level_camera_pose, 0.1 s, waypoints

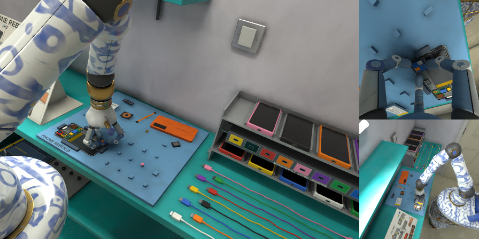R -167 558 604, 0 100 0, -100 0 -2, 33, tips 0 -26 133, 20 12 133, -22 12 133. Base. Camera 1375, 10 57 82, 99 -17 0
R458639401500600500400500498033t500500500i500500500m500500500 B500500500

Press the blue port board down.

Rt500499500m499501500
